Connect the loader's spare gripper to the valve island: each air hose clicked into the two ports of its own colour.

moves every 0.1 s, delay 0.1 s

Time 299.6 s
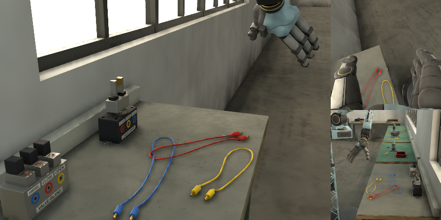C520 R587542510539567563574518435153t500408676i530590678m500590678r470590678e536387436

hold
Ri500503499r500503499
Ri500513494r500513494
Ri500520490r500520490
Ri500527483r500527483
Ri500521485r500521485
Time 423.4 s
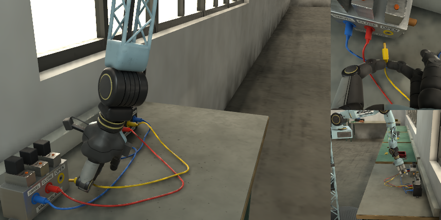C520 R454617442465592516526493596000t500488659i530598675m500511659r470599674e505441441

R499501496501514501500
R499501497501511500500i500498501
R499500497501508501500m500491496
Rr500499500
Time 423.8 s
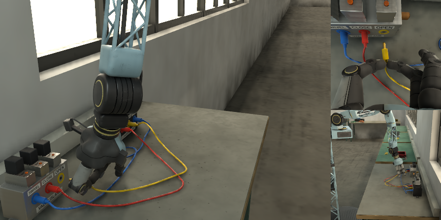C520 R454617441468592525547492588000t500489659i530595676m500511659r470595676e500442434

Rt500506496m500492497
Rt500504497m500495498
Ri500502499m500496498r500503499
R499500500500500499500i500505498r500505498
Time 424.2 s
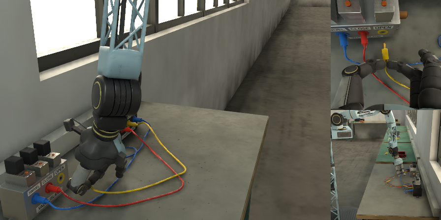C520 R454617441468591526549492587000t500488659i530595676m500511659r470594676e500442434

R495500502500501498500i500506497r500506497
R490500503499502497500
R487500503499502498500
R487499503499501499500
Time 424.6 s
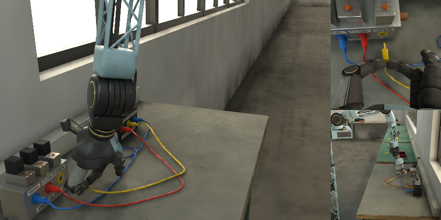C520 R451618441471592526550491586000t500488659i530600673m500511659r470601673e498441428

R489499504500501499500i500502499r500502499
R491499503
R494500501
R497500501
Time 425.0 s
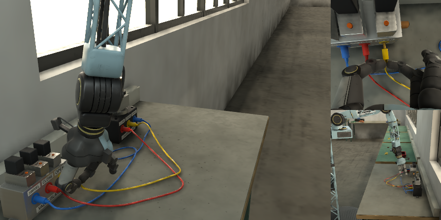C520 R447618443473593526551491586000t500488659i530602673m500511659r470602672e496442423

hold
hold
hold
R499500501500499501500
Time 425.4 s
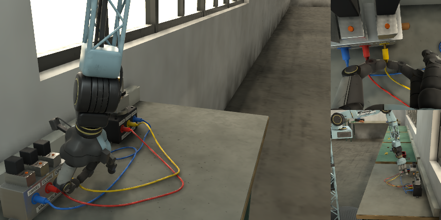C520 R446618443473593526551491586000t500488659i530602673m500512659r470602672e496442423

R499500502i500499501m500495498r500499501
R497500503500499501500t500505497i500496502m500494498r500496502
R493500502i500495503m500493497r500495503
R490500503t500506496i500495502m500492496r500495502
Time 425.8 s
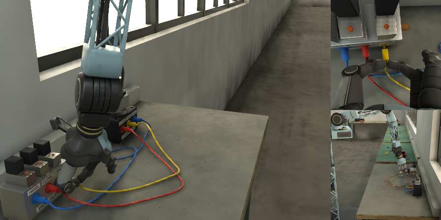C520 R446618443472592525550492586000t500489659i530600674m500512659r470600674e496442425

R487499504t500507496i500496502m500491496r500496502
R483499506
R483500506r500498501
R480500507i500499500
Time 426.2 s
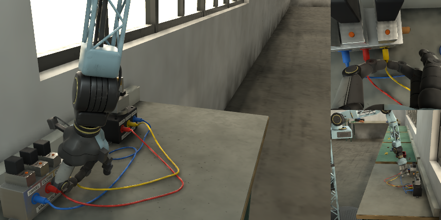C520 R445618444472593525549492587000t500490659i530596676m500512659r470596676e496443424

R478501508
hold
hold
R485500507
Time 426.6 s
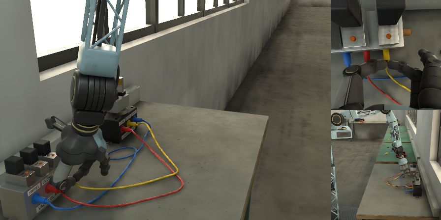C520 R443618444471593523549493587000t500491658i530595676m500514659r470595676e496443424

R490500505
R494500503
R497500502
R498500501
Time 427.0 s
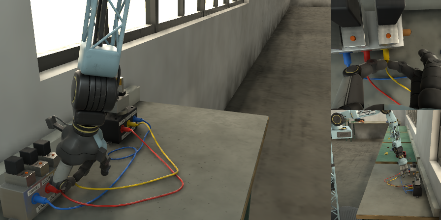C520 R443618444471593524549493587000t500491659i530595676m500513659r470595676e496443425

R499501500
R499501500
hold
hold
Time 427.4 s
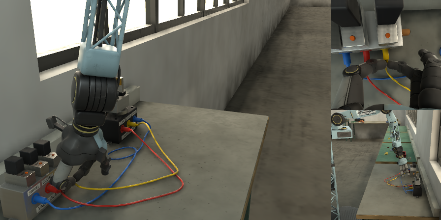C520 R444617444471592525550493586000t500490659i530595676m500512660r470595676e496442425

R498501500t500505496i500503499m500491496r500502499
R497501501t500498498i500514493m500498498r500514493
R498501500t500490500i500521488m500505500r500524486
R499499499t500488499i500516490m500508501r500522486
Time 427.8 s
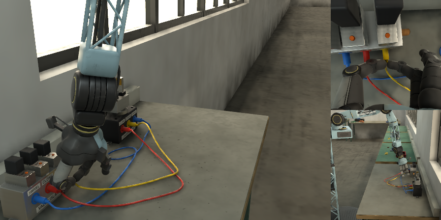C520 R444617445471592525550492586000t500489659i530603672m500512659r470604672e496443425

R499493498t500487499i500516489m500509501r500516487
R499485495501500501500t500488500i500512491m500505501r500507494
R502477493502500502500t500489501m500502500r500505496
R508471493503500504500t500498500
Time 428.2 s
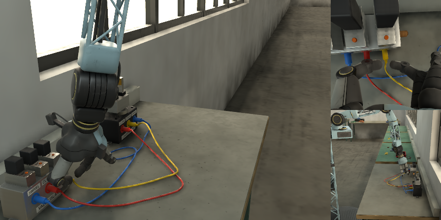C520 R443614444470592525550492587019t500478657i530622660m500520660r470620661e497440425

R516470491505500507500t500499500m500503500
R523473486507499510500t500497500i500502498m500506500
R527476483506499512500t500493501m500509500
R529477481505499512500t500490500m500511500
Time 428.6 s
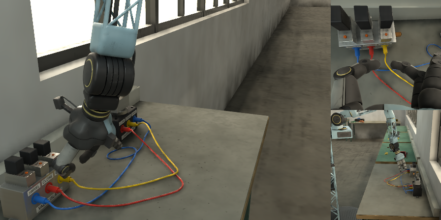C520 R449602440462587531550491586026t500474657i530623659m500523660r470625657e503431431

R532477482503499511500t500491502m500509502
R534477482501499510500m500506501
R532479484499499507500m500503501
R529482488499500505500
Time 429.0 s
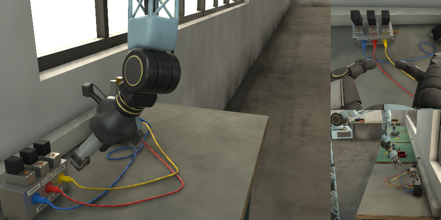C520 R461592432448578534550495587047t500464659i530623659m500534661r470625657e508427439

R520487492499500505500t500499500
R513493495500500505500
R506498498
hold
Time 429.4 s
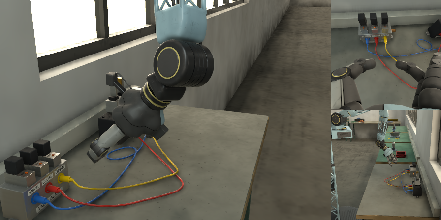C520 R470586428443575533550500587049t500463659i530623659m500535662r470625657e511425443

hold
hold
hold
hold
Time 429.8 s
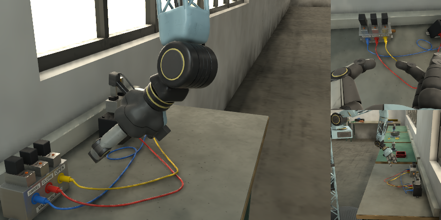C520 R470586428442574533550500587050t500463659i530623659m500535662r470625657e511426443

hold
hold
hold
hold
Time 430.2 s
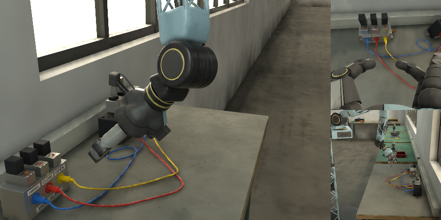C520 R470586428442574533550500587050t500463659i530623659m500535662r470625657e511426443

hold
hold
hold
hold
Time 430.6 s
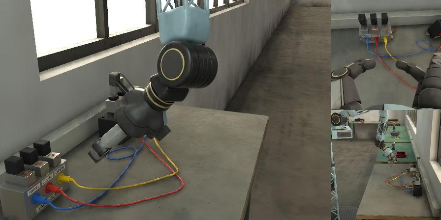C520 R470586428442574533550500587050t500463659i530623659m500535662r470625657e511426443

done
